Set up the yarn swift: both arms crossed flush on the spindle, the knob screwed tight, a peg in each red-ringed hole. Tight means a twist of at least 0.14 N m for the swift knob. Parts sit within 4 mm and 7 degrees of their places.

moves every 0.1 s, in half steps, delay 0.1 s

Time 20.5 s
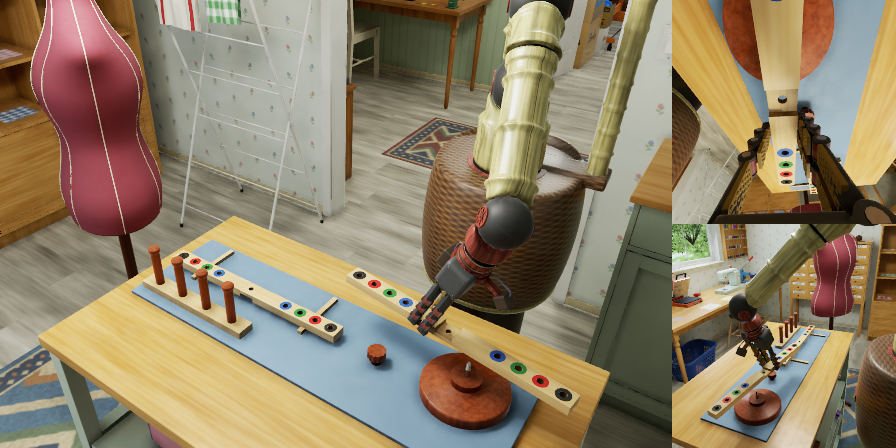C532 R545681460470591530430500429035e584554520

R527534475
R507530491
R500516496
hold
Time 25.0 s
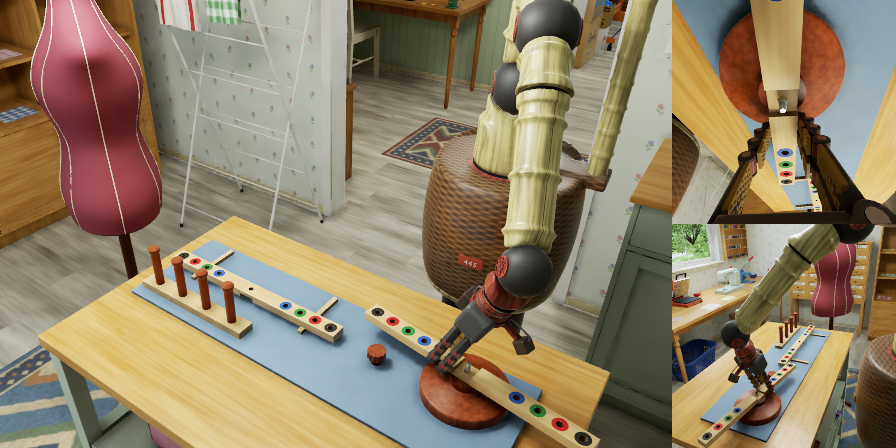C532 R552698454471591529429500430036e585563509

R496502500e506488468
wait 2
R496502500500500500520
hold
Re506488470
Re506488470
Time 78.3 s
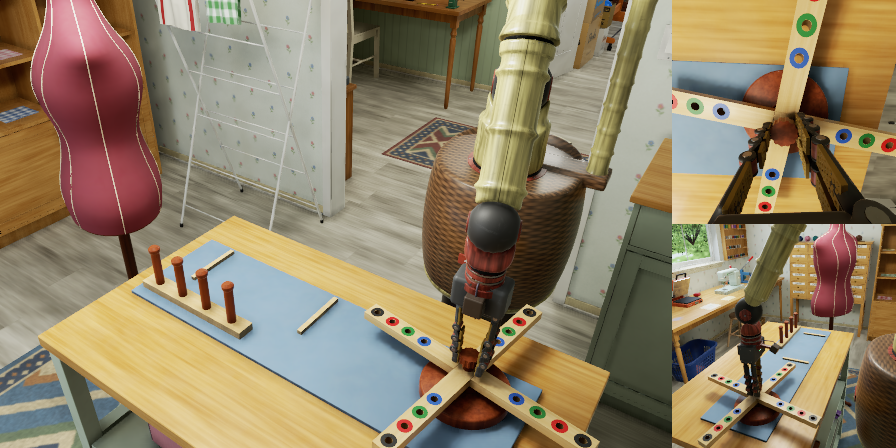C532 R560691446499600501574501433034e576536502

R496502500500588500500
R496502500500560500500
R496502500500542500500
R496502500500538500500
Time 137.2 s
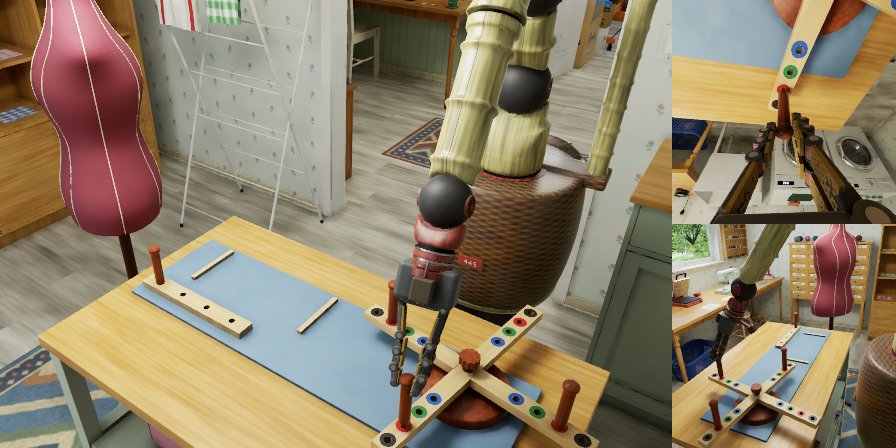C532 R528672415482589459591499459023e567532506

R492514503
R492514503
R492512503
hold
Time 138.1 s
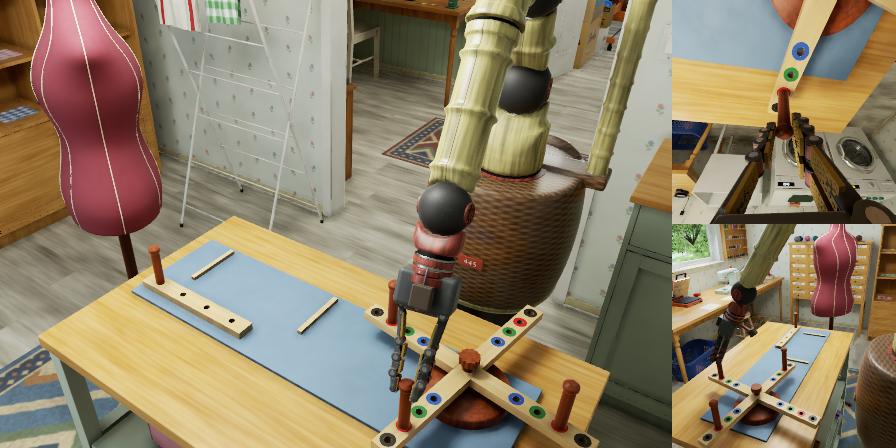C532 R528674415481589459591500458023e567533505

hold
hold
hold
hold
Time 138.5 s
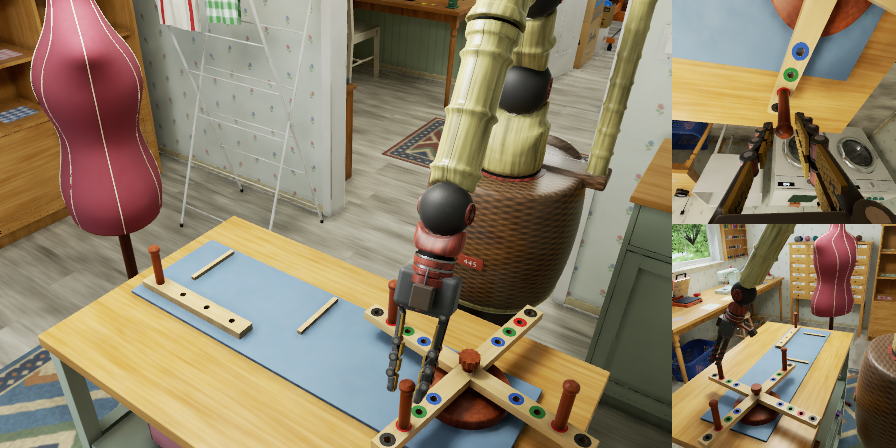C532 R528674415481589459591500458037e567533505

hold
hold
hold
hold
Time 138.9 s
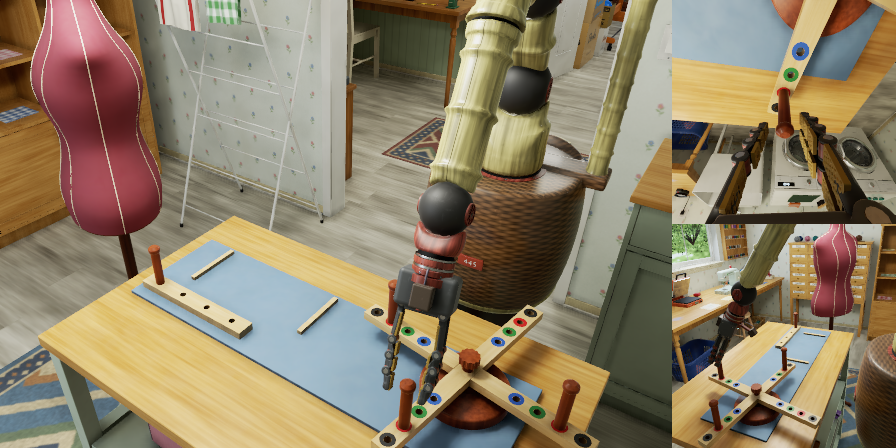C532 R528674415481589459591500458046e567533505

hold
hold
R491500505
hold
hold
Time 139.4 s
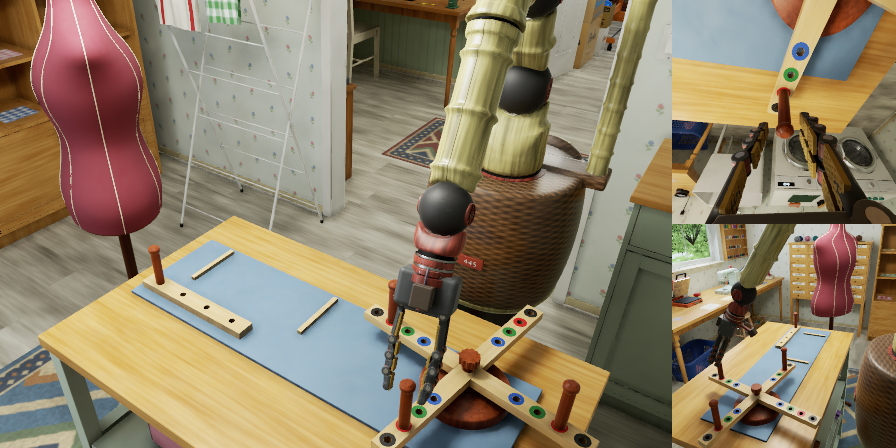C532 R528674415481589459591500458046e567533505

hold
R492470503498500498500
R487440507498502498500
R462426528500508496500
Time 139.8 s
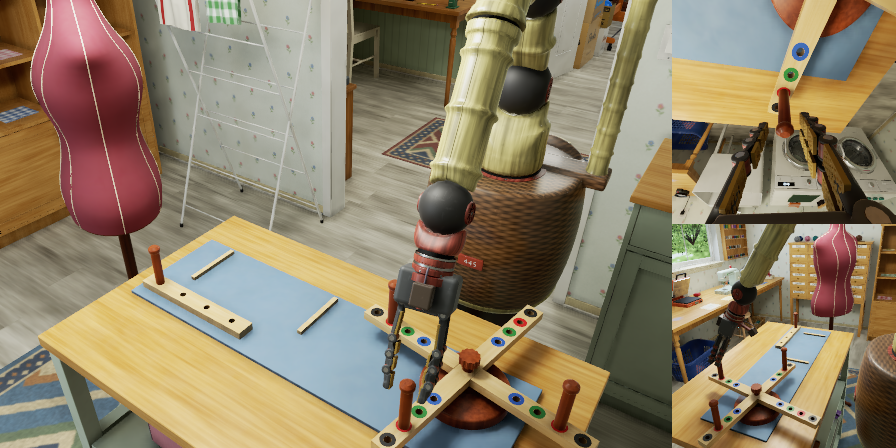C532 R528673415482589459591500458046e567532506

R435448557503514494500
R409470572503518494500
R402490581505518495500
R402504581504518496500
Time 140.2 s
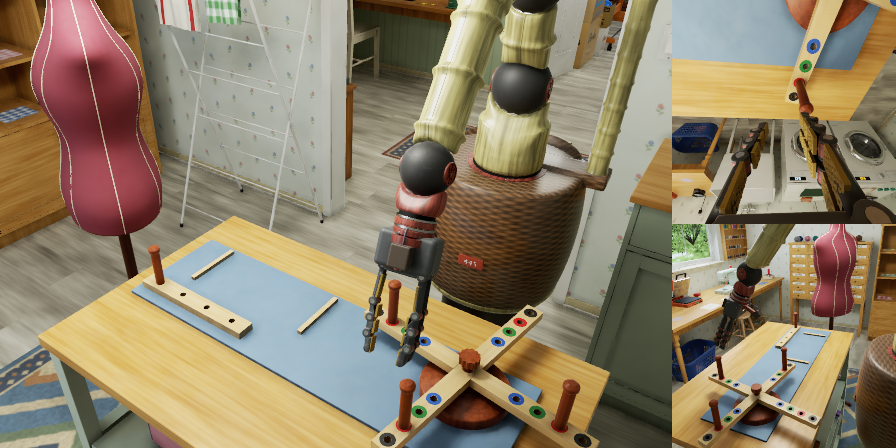C532 R518660424480590460587497451046e566525515

R402508581504518496500
R404512581504520496500
R402510581504520496500
R402512583506520497500
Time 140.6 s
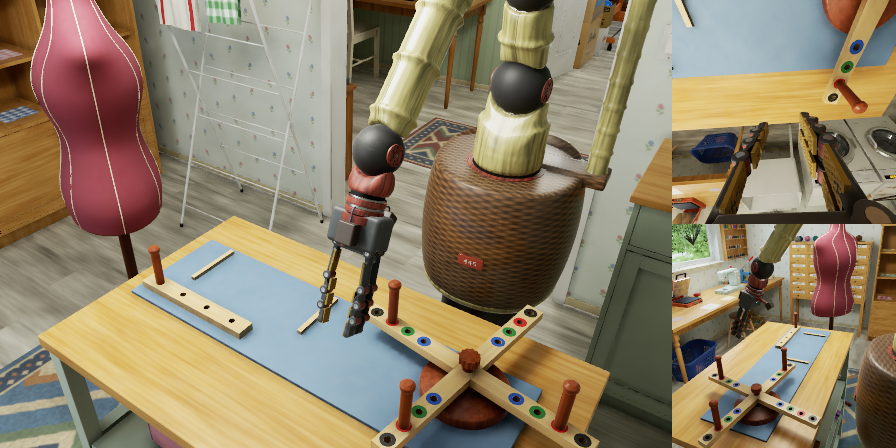C532 R500661440479591465580496440046e558525521

R402510583506518497500
R404510581504518496500
R404512581504520496500
R404512581504520496500
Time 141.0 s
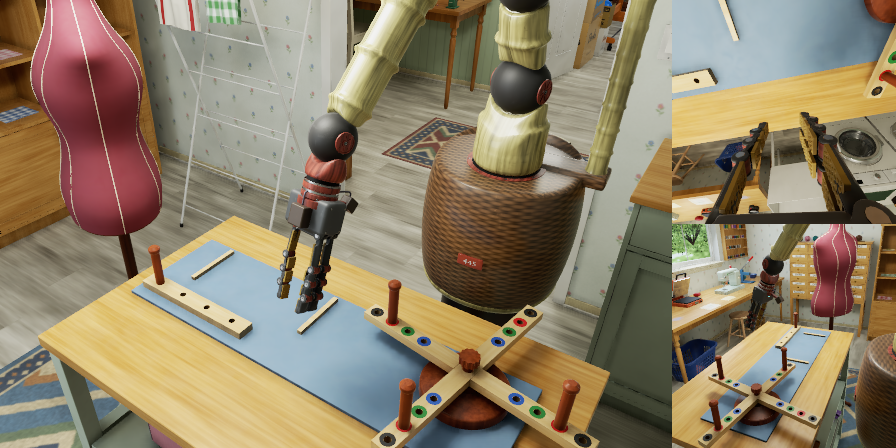C532 R478662458477593471571495429046e547527527

R404512581504520496500
R404510579504518496500
R406510579506518497500
R404510579506518497500
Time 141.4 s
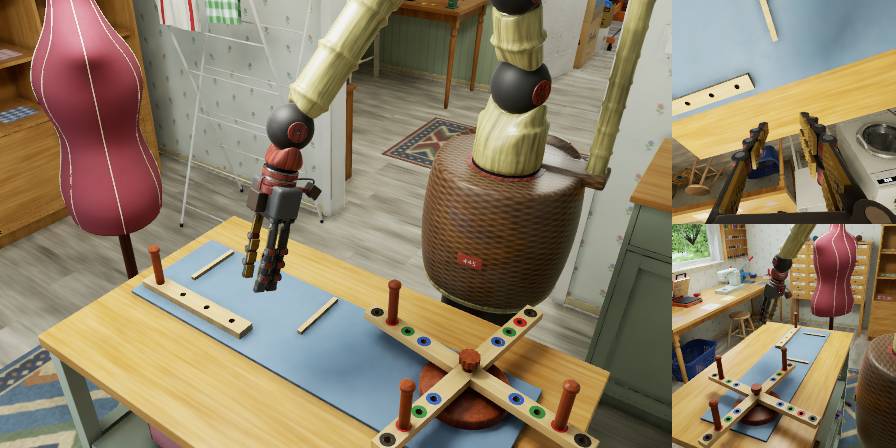C532 R462664472477594476562495422046e539530531

R404510579504520496500
R406512579504520496500
R404510579504520496500
R404510579504518496500
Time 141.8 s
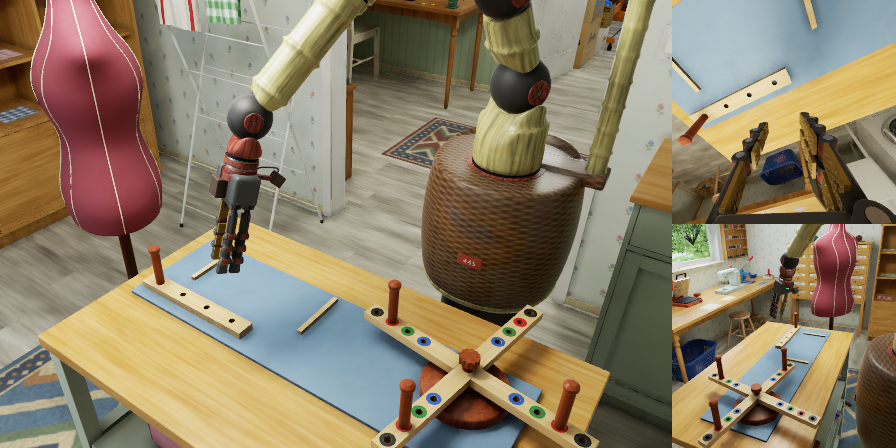C532 R443665489477596481551496414046e529535536

R404510579504518496500
R406510578504518496500
R406512578504520498500
R406518576504520498500
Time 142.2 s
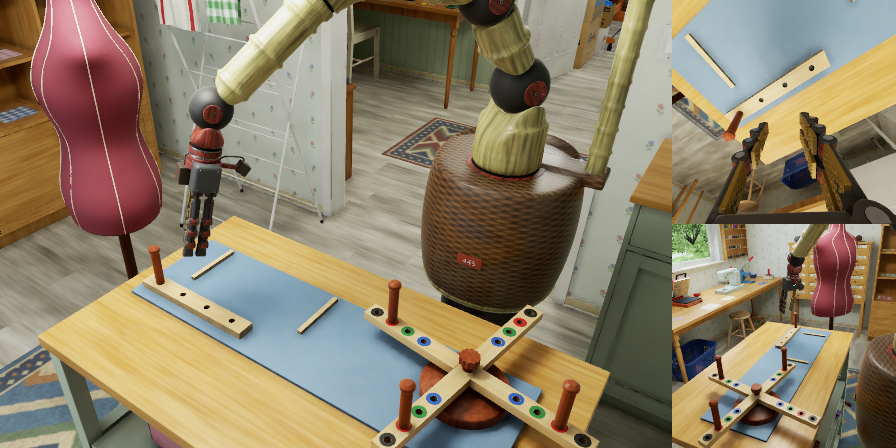C532 R425667505478597487540496408046e518542541

R407526574504518496500
R416536563504516496500
R430544548504514498500
R453550525502510500500
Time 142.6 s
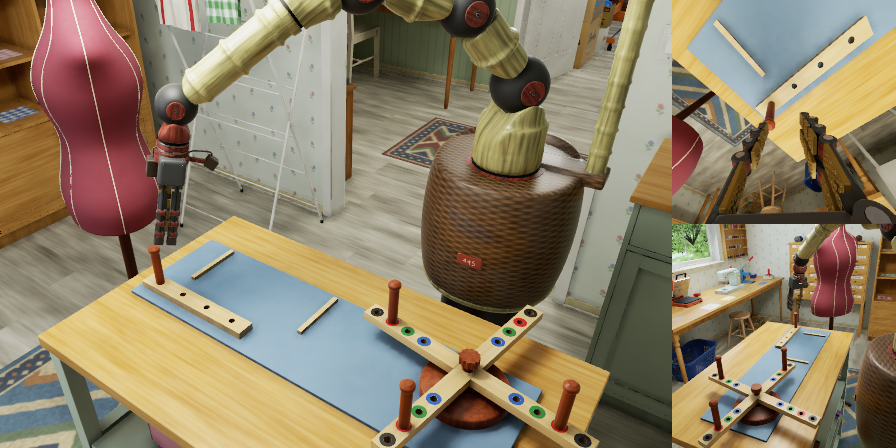C532 R407671520480598492527498404046e506554546

R471550509502508500500
R484548500
R488540497
R490532497
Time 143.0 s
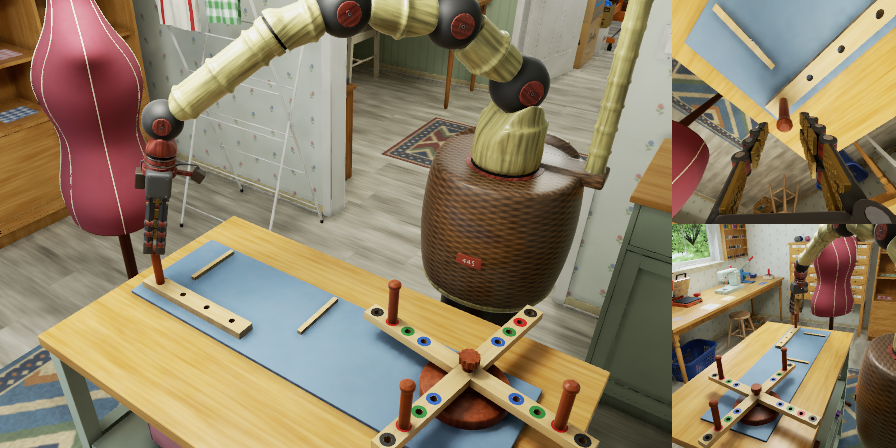C532 R400681523480598495522499402046e500564546

R492526497
R494516499
hold
R496502500
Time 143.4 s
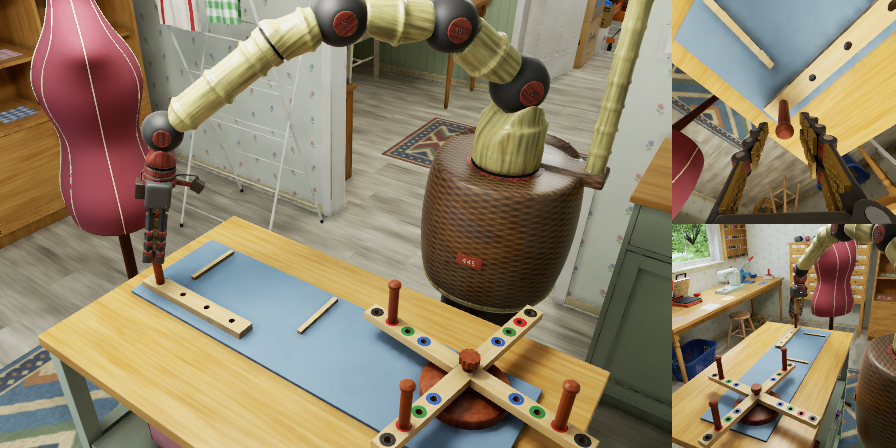C532 R399686523480598495522499402046e499568546

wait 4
R496504498
hold
hold
hold
R494502499500500500468
hold
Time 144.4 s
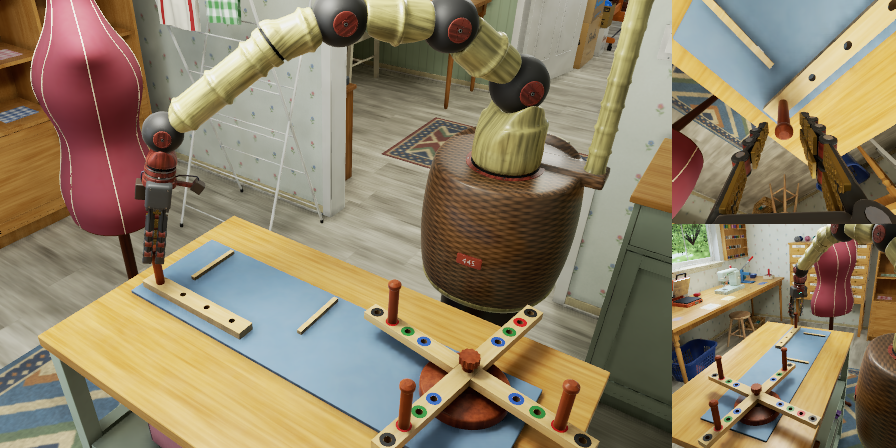C532 R399686523480598495522499402046e499568546

hold
hold
hold
hold
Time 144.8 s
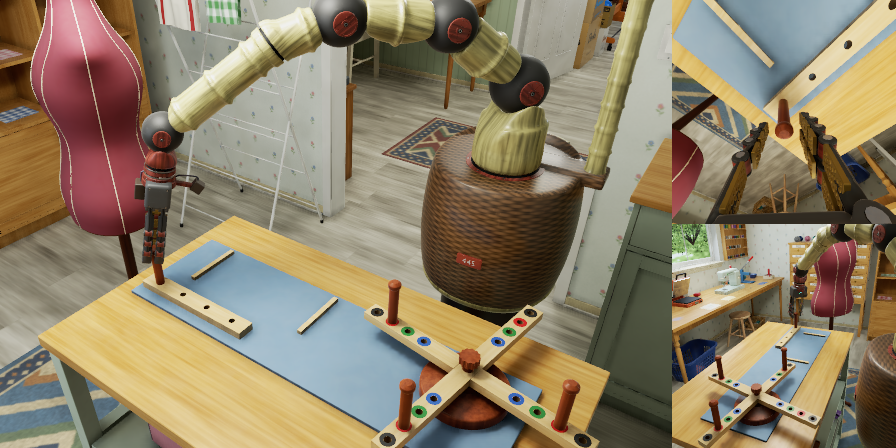C532 R399686523480598495522499402044e499568546

hold
hold
hold
hold
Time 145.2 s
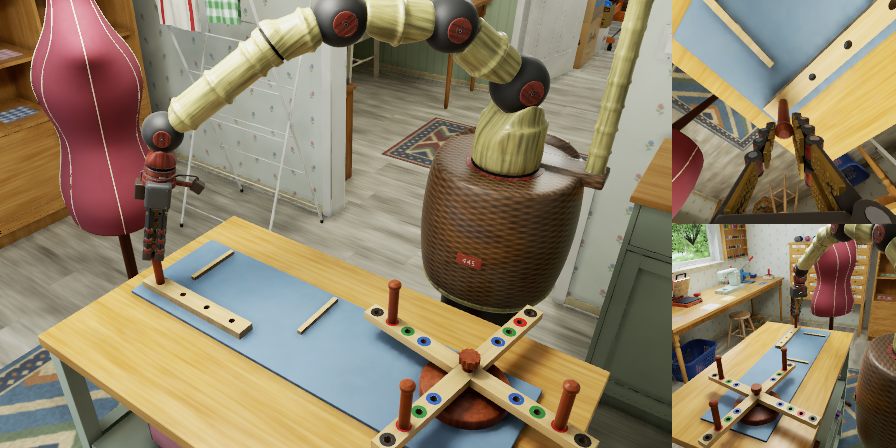C532 R399686523480598495522499402024e499568546

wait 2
R496472500
R502442498500498500500
R527422493500492500500
R562436489500484498500
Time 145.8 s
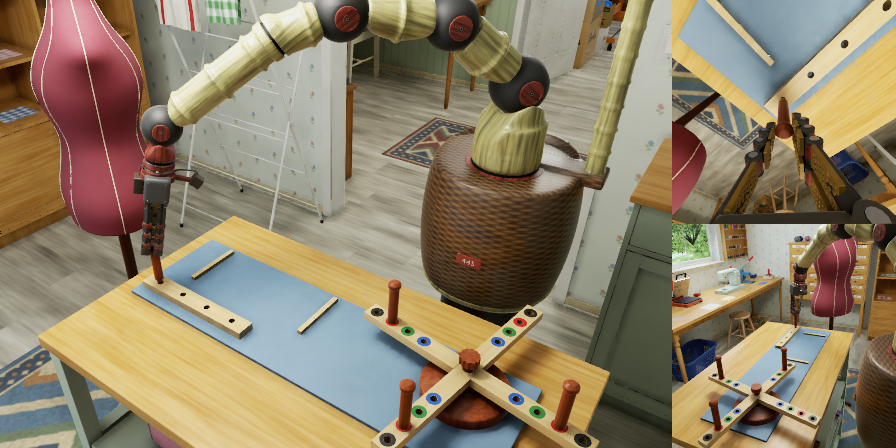C532 R399680523479598494522499403024e500564546

R586452484500480498500
R601470482500478498500
R609488481500478498500
R611494479500478498500
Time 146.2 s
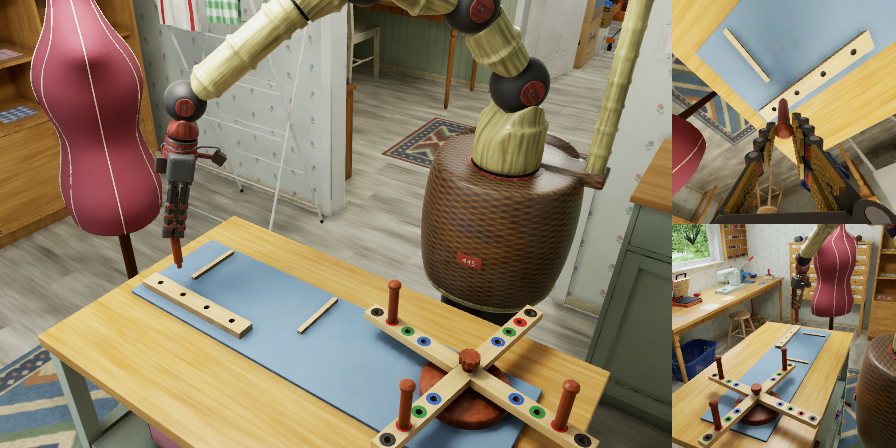C532 R415669520479597492534499406024e512547547

R611496479500480496500
R611496481500480496500
R611496479500478496500
R611496481500478498500
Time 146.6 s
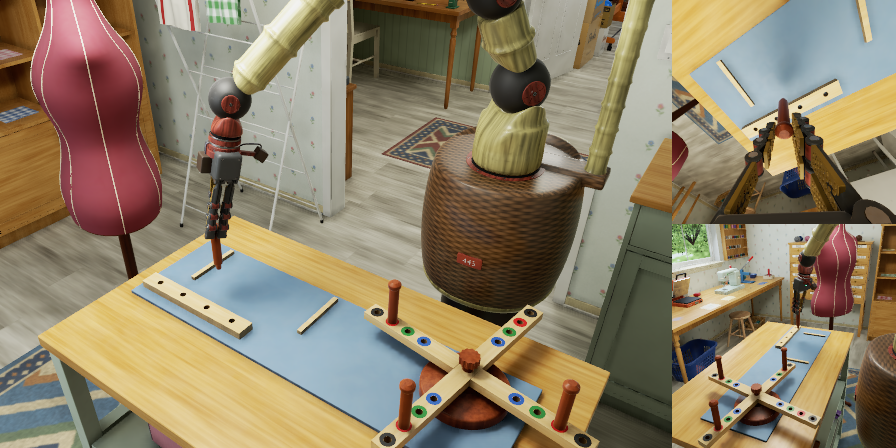C532 R439667516481598489547499412024e525534546

R611496479500478498500
R611498479500478498500
R609496477500478498500
R609496477500478498500
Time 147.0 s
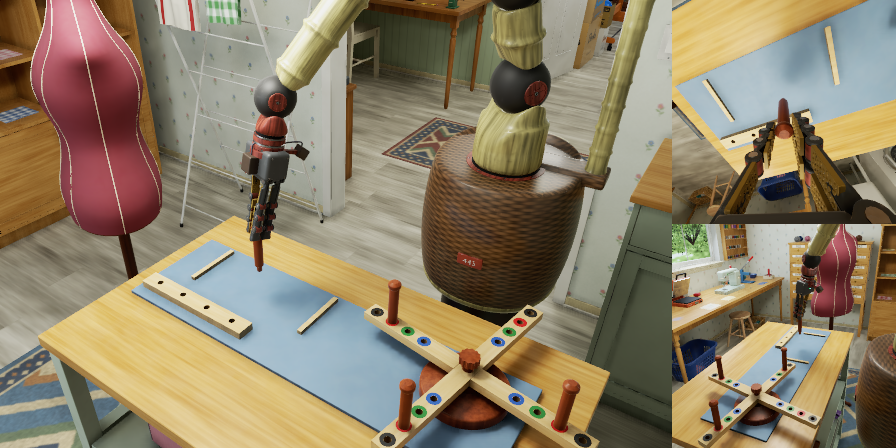C532 R462666512483598486560500420024e539525547

R610496475500478498500
R610496473500480496500
R610496473500480496500
R610496473500478498500
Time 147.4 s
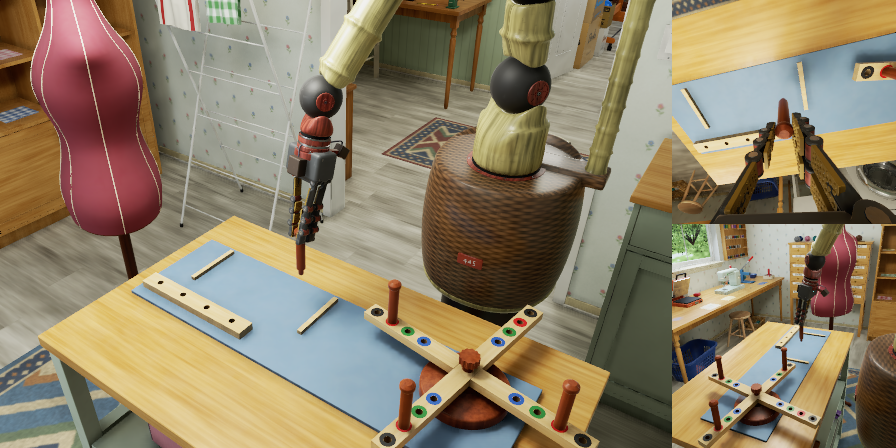C532 R485664508485598484571500430024e552519547

R608496471498478498500
R608494469498478498500
R608494469498478496500
R608496469500478498500
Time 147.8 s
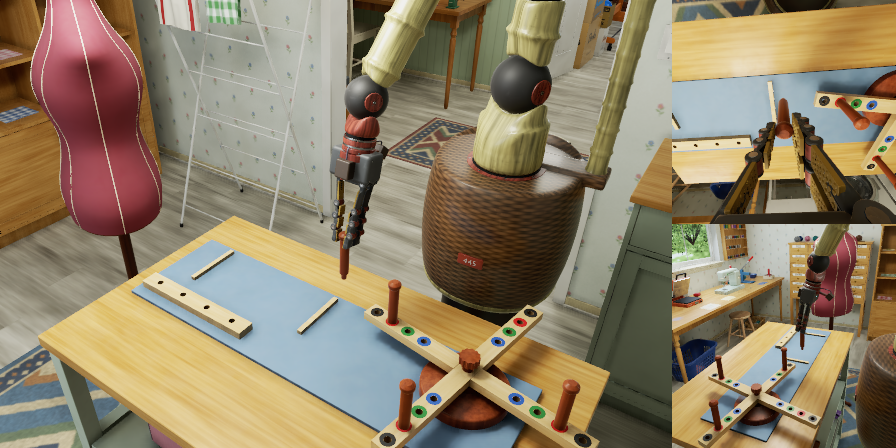C532 R508663502487598482581500441024e566514548

R607496466500478498500
R607494464500478498500
R607494462498478496500
R609494463498478496500
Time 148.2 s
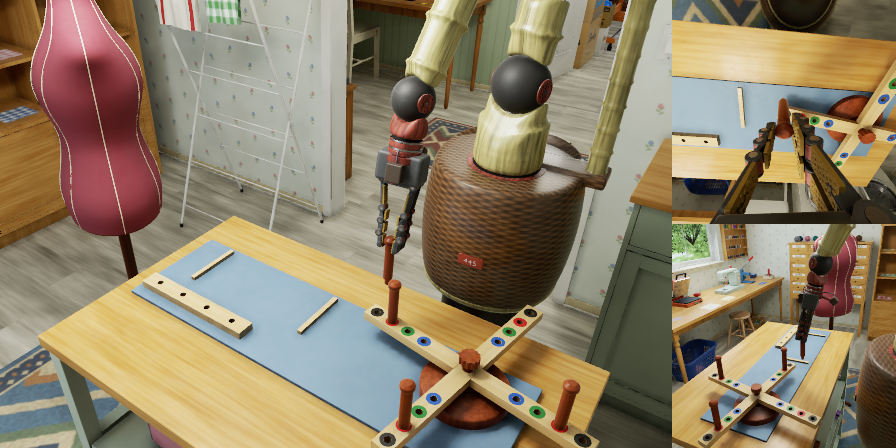C532 R530662496490598481589501454024e578510550

R607494462498478496500
R607494462498478498500
R607494460498478496500
R607494460498478496500
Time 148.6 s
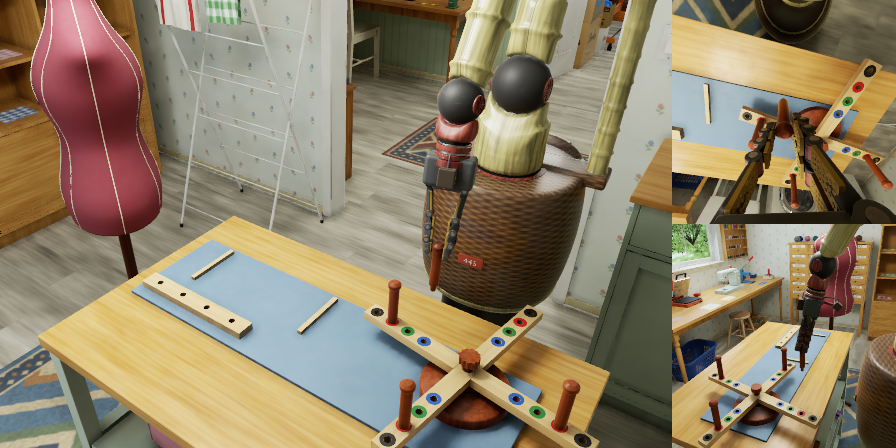C532 R553661489493598480595501468024e587508552

R607494460498478496500
R607498462498478496500
R605498462498480496500
R597504465498480496500
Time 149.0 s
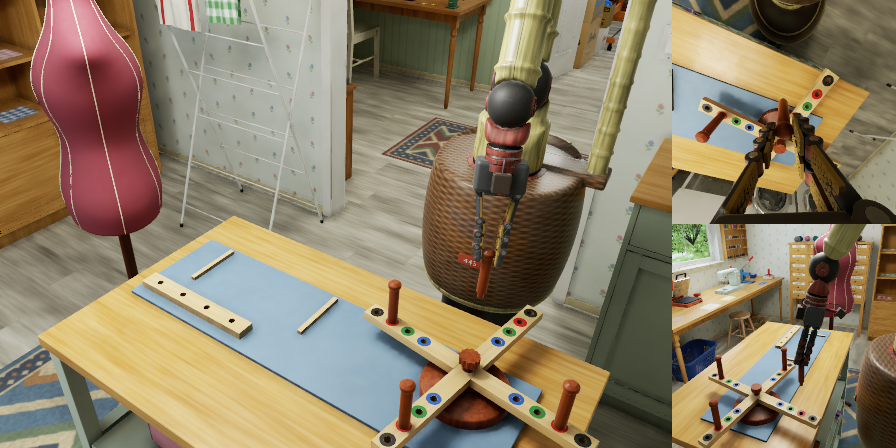C532 R575660482496598479598500482024e592507553

R570514472498484496500
R542524483498490496500
R517520490
R503510494500498498500
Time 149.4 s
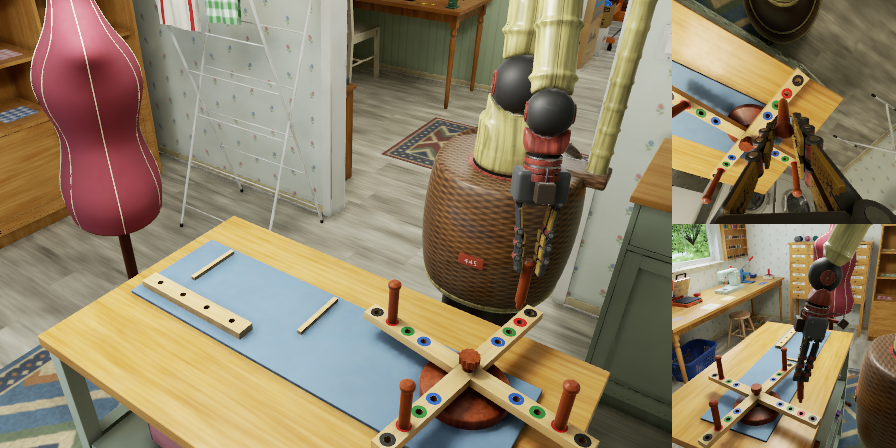C532 R591662477499598479600500493024e595508549

R496502498
R494502499
hold
hold
hold
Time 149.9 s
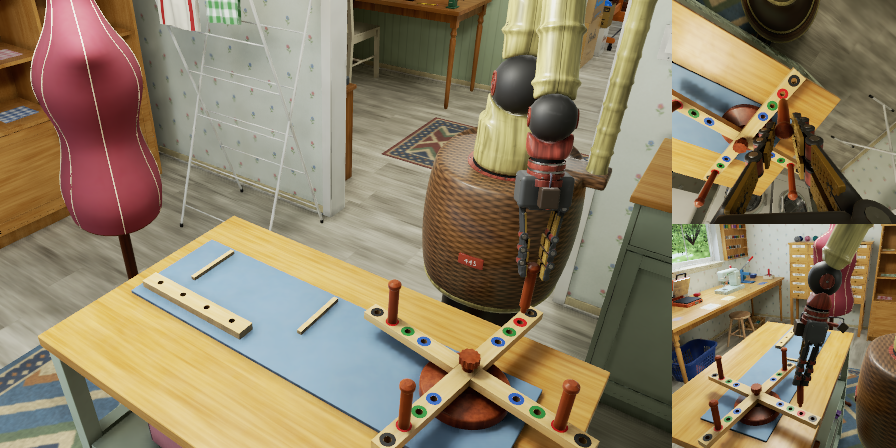C532 R592663476500598479600499493024e595508547

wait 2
R494504501
R494508501
R492512501
R492512501
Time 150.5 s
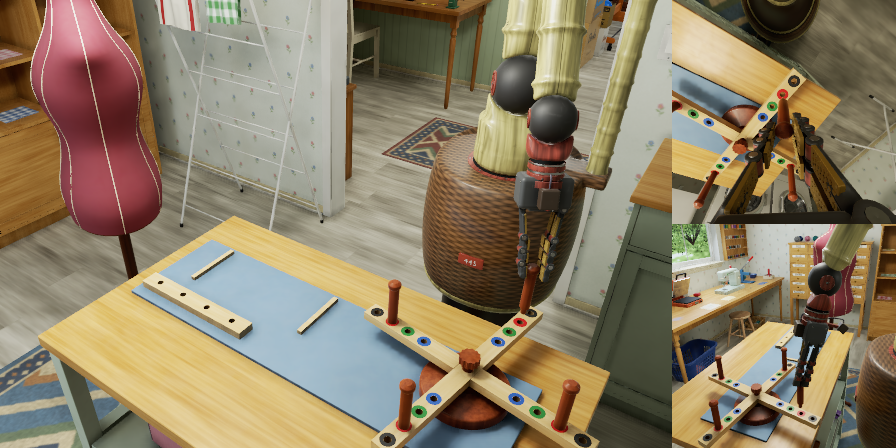C532 R592664477500598479600499493024e595508546

R492512503
R492512503
R492512503
R492512501
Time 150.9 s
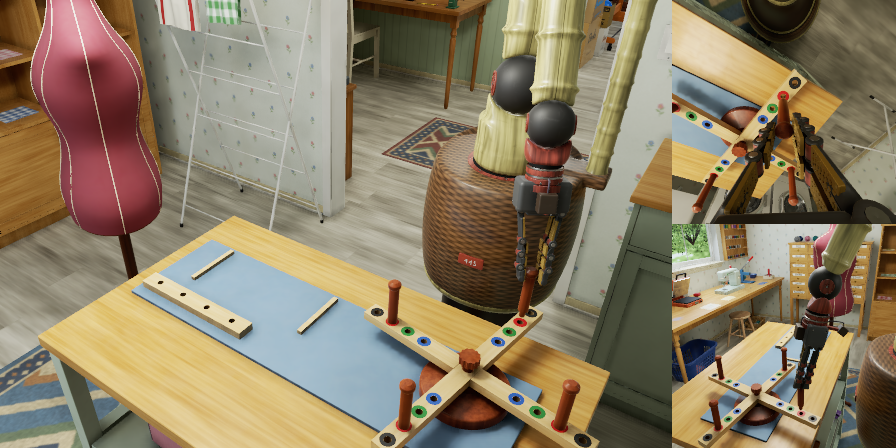C532 R592666477500598479600499494024e595509545

R492512501
R492514501
R492514501
R492512501
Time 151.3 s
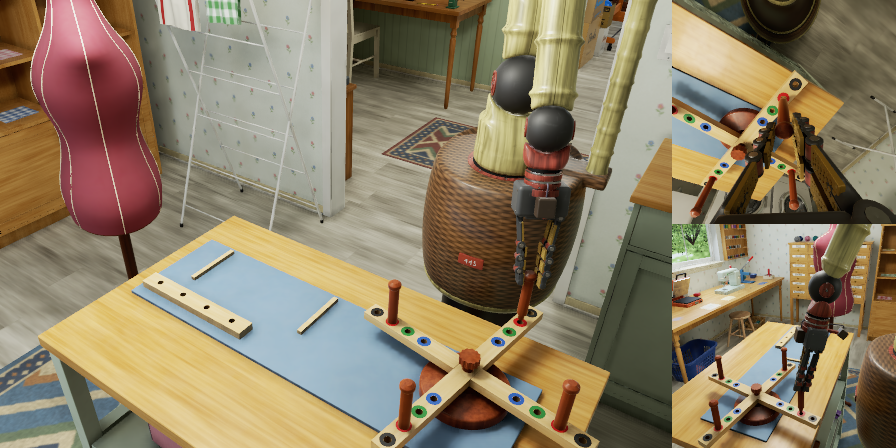C532 R592669477500598479600499493024e594510543

R492512501
R492512501
R492512501
R492506501500500500500
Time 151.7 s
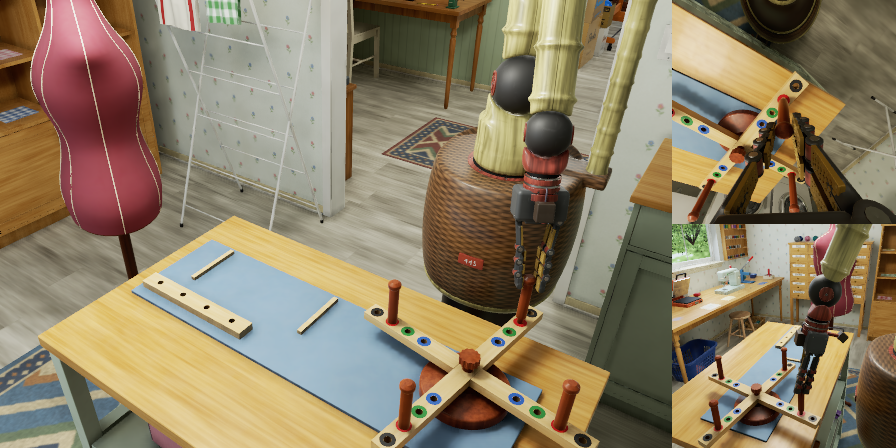C532 R592671477500598479600499494024e594512541

hold
hold
hold
R490502501
R490504501
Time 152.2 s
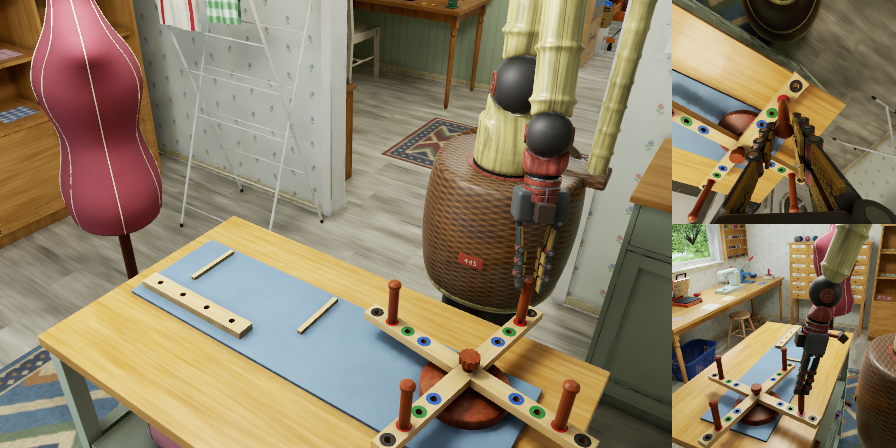C532 R592671477499598479600499493024e594512540

R490508501
R490510501
R490510501
R490510501
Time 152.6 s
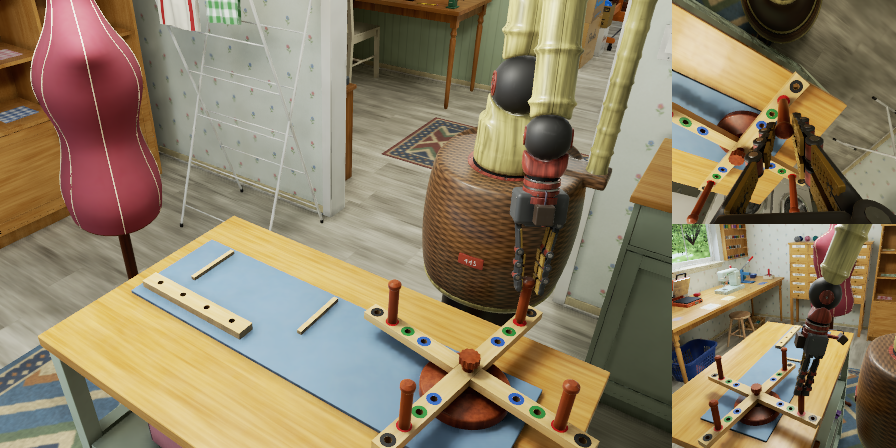C532 R592673477499598479600499494024e594512539

R490510501
R490510501
hold
hold
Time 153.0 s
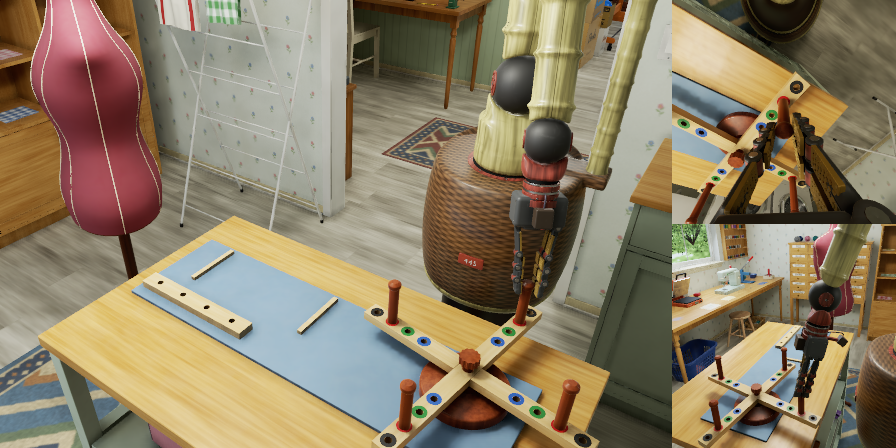C532 R592674477499598479600499493024e594513538

hold
hold
hold
R490500503
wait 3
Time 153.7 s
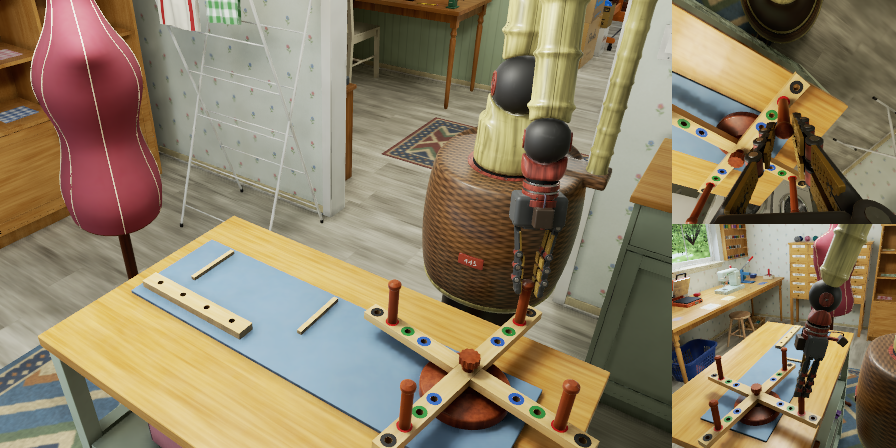C532 R592674477499598479600499493024e594513538

R490502501500500500522
hold
hold
hold
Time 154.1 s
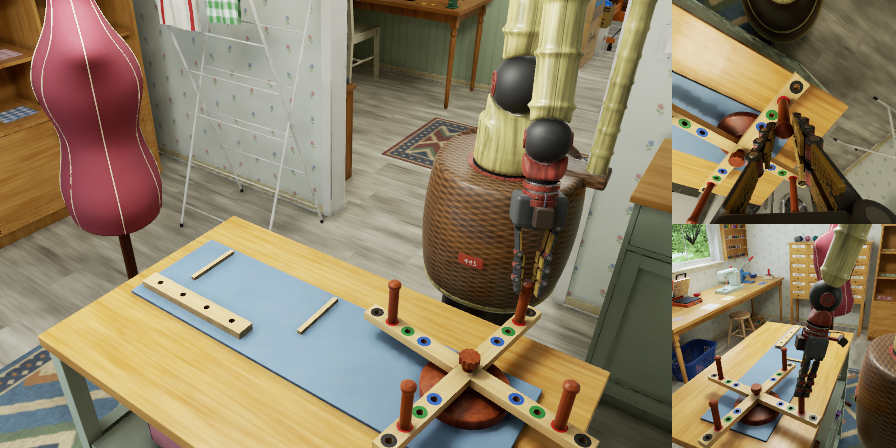C532 R592674477499598479600500493024e594513537

hold
hold
hold
hold
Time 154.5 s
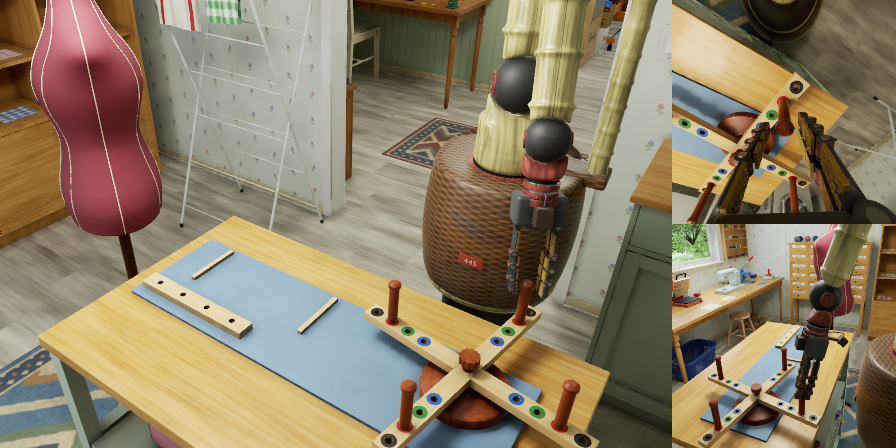C532 R592674477499598479600500493045e594513538

hold
hold
hold
hold
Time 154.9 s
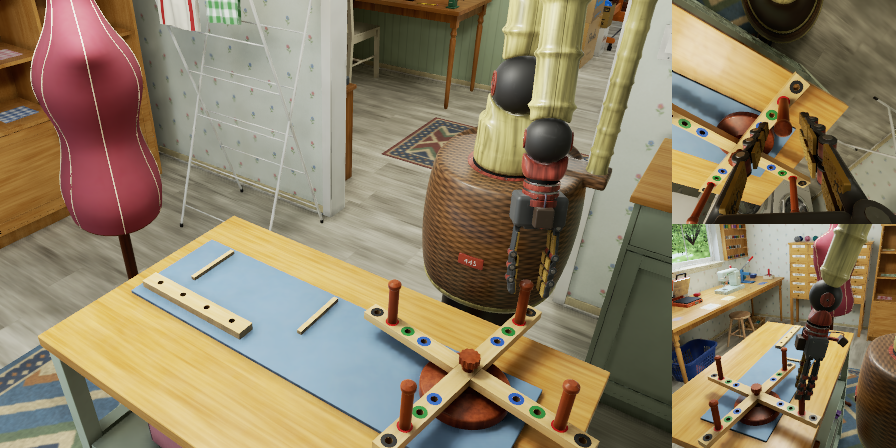C532 R592674477499598479600500493046e594513538

hold
hold
hold
hold
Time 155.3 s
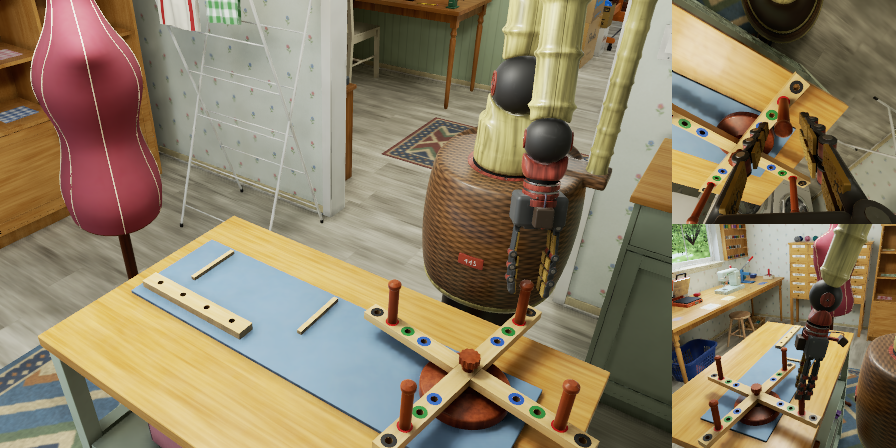C532 R592674477499598479600500493046e594513538

hold
hold
R492468501500500498540
R494434501500500498540
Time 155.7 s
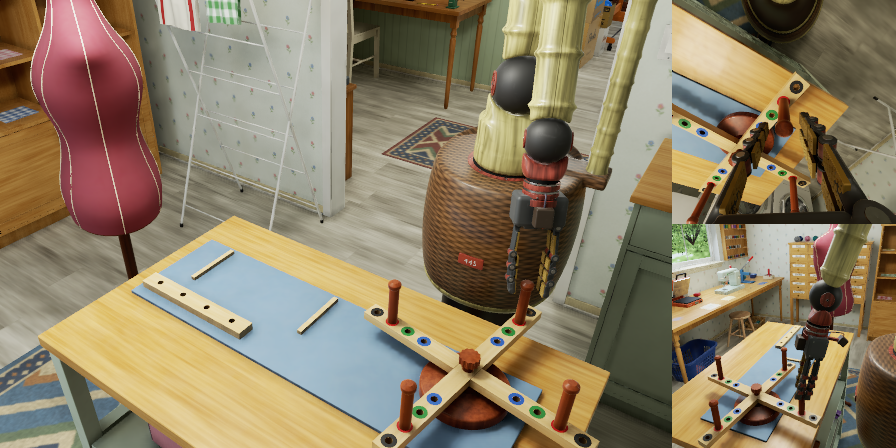C532 R592674478499598479600500493046e594513538

R494402503500500498540
R493392509500500498540
R492386513500500498540
R494394517502500498539
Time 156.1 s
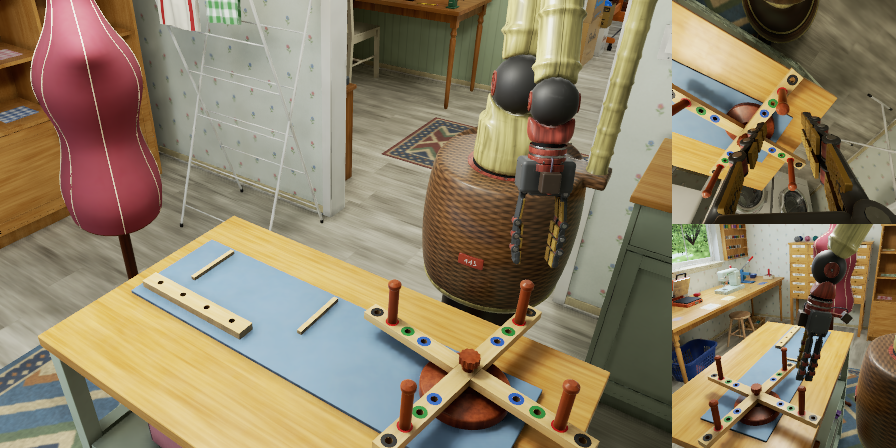C532 R592654479500598478600499493055e596505555

R496410520
R494430513
R493460507
hold
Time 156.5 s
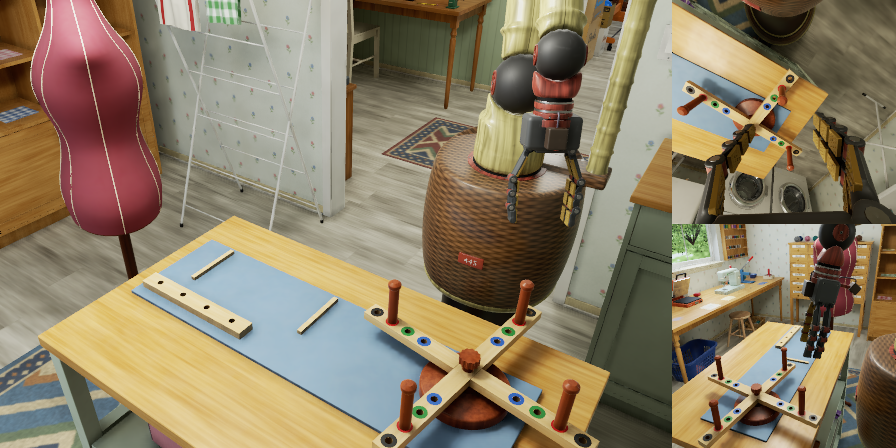C532 R592637482500598478600499493089e598502574

R494500499
hold
hold
hold
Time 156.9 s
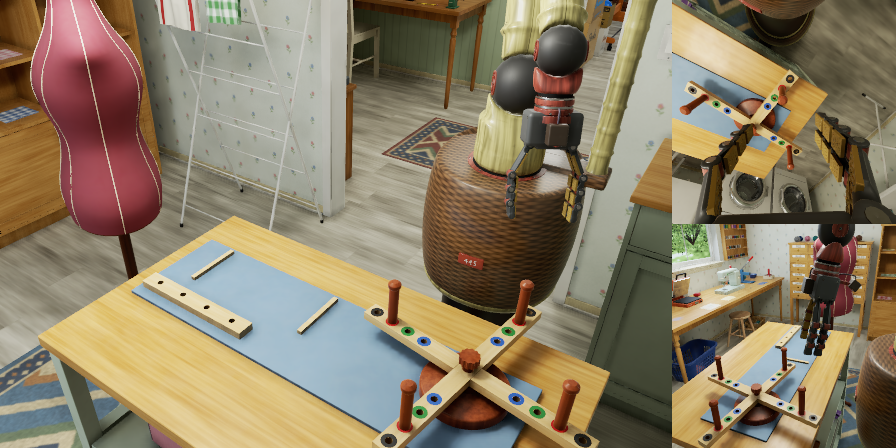C532 R592636482500598479600499493090e598502576

hold
hold
hold
hold
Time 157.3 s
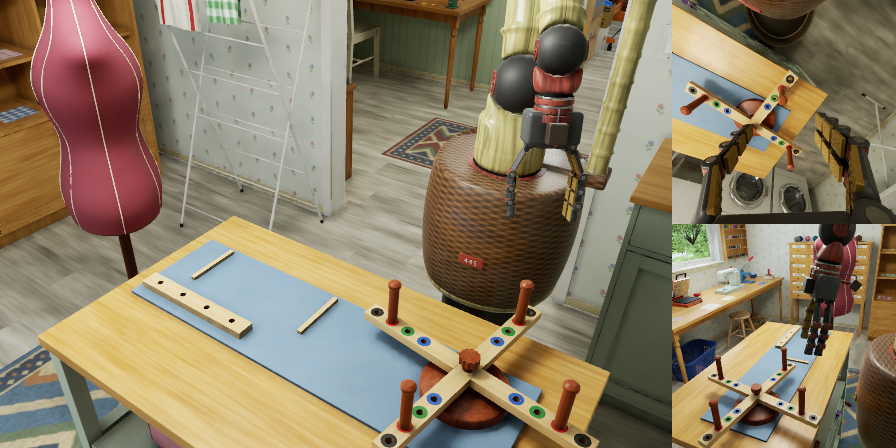C532 R592636483500598479600499493090e598502576

hold
hold
hold
hold
